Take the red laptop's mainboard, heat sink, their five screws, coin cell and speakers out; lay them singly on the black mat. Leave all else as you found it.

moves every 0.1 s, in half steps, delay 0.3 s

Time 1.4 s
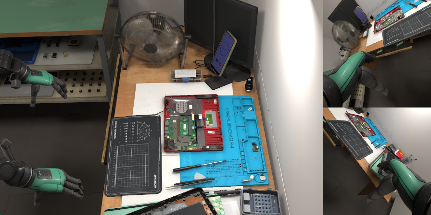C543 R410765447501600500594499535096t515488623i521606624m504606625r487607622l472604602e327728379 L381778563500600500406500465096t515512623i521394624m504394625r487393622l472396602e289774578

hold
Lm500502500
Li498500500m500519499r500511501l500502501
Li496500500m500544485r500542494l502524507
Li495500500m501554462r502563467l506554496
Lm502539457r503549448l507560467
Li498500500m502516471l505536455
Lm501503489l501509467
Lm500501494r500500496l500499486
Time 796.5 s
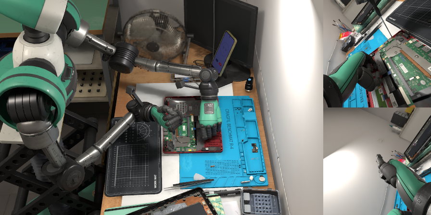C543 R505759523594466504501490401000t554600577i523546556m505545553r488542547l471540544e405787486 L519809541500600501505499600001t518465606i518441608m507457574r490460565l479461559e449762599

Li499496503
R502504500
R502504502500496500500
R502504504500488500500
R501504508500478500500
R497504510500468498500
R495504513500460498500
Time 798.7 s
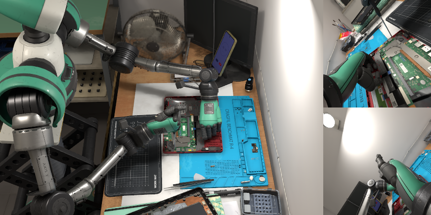C543 R496759534540466585588488454000t554600577i523546556m505545553r488542547l471540544e407770440 L519810541500600501505499600001t518465606i518441607m507457574r490460565l479461559e449762599

R488506499500458500500
R490506499500456502500
R490506497500456502500
R488504497500458502500
R487504495500458500500
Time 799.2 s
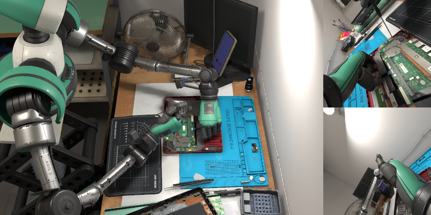C543 R492759535506466594599487489000t554600577i523546556m505545553r488542547l471540544e416757431 L519809541500600501505499600001t518465606i518441608m507457574r490460565l479461559e449762599

R489506495500458500500
R489506495500458502500
R489504493500458502500
R491504493500458502500
R491504493500458500500
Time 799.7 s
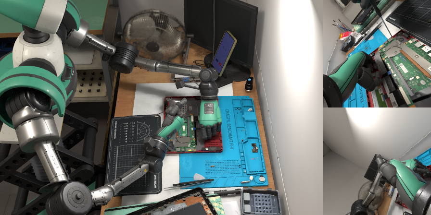C543 R487759534473467590596487524000t554600577i523546556m505545553r488542547l471540544e426748429 L519809541500600501505499600001t518465606i518441608m507457574r490460565l479461559e449762599

R491504491500456500500
R491504489500456502500
R493504491500458502500
R493504491500458500500
R495504488500458500500
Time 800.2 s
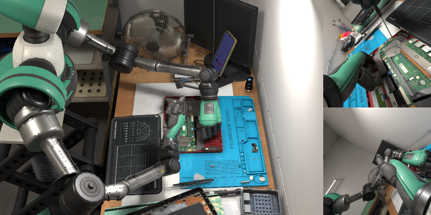C543 R483759531442467575581487557000t554600577i523546556m505545553r488542547l471540544e435744433 L519809541500600501505499600001t518465606i518441608m507457574r490460565l479461559e449762599

R495504488500458502500 Li499496503
R495504488500456502500
R497506486500456500500
R497504486500458500500
R499504488500458502500
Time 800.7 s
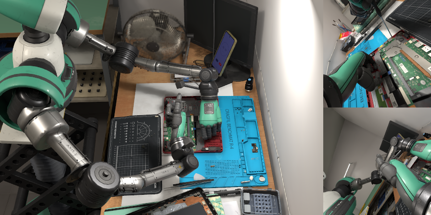C543 R480759527420467550556487582000t554600577i523546556m505545553r488542547l471540544e444744441 L519809541500600501505499600001t518465606i518441608m507457574r490460565l479461559e449762599

R499504488500462502500
R501504490500468502500
R501504494500478502500
hold
hold
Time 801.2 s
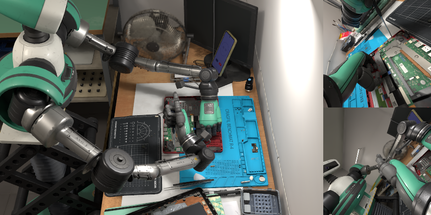C543 R479759523408468521527487596000t554600577i523546556m505545553r488542547l471540544e452744452 L519809541500600501505499600001t518465606i518441608m507457574r490460565l479461559e449762599

hold
R502494500
R500488500500502502500
R502488502500510502500m500502499
R503496506500520500500
R503500510500536500500
